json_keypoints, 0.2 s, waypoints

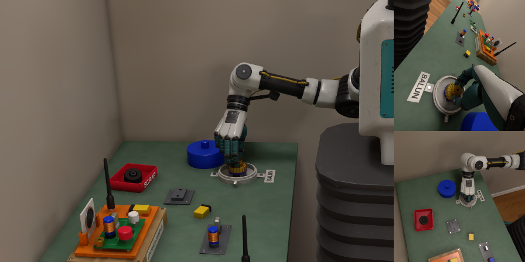R 405 -341 52, 0 0 -100, 19 98 0, 25, tips 15 25 124, 23 66 125, 6 65 126, -10 40 66, -22 39 60. Base. Camera 66 1303 827, 24 -89 -38, -97 -24 -6
{"arm": {"points": [404.8, -341.7, 172.3, 400.3, -363.7, 52.2, 409.0, -319.2, 52.3], "thumb": [14.8, 25.2, 124.0], "index": [23.5, 66.4, 125.2], "middle": [6.4, 64.6, 125.7], "ring": [-10.1, 40.2, 66.4], "little": [-21.6, 38.8, 59.8]}, "base": [0.0, 0.0, 0.000]}

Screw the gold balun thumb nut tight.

{"arm": {"points": [404.2, -342.8, 172.1, 396.2, -352.4, 52.1, 411.7, -332.6, 52.1], "thumb": [17.3, 48.3, 117.4], "index": [22.0, 53.5, 121.7], "middle": [5.4, 54.5, 121.0], "ring": [-10.3, 40.2, 64.2], "little": [-20.8, 38.8, 57.7]}, "base": [0.2, -0.2, 0.000]}
